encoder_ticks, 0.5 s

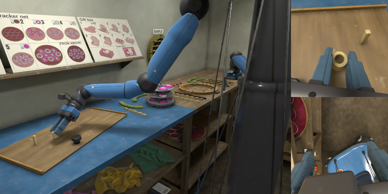R joints -3 24 85 0 -108 28, 572 -187 857, 0 0 -100, -42 -91 0, 94. L joints 80 25 61 -50 -68 -110, 28 811 826, -64 45 -62, 63 77 -9, 26. Torso joints 670. Base. Camera -789 405 1233, 95 1 -30, 0 -100 -1
2011,2316,3012,2049,819,2370,94,2954,2336,2743,1480,1269,799,26,670,0,0,2048

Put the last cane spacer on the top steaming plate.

2011,2315,3013,2049,819,2370,94,2796,2313,2811,1468,1176,792,22,670,0,0,2048
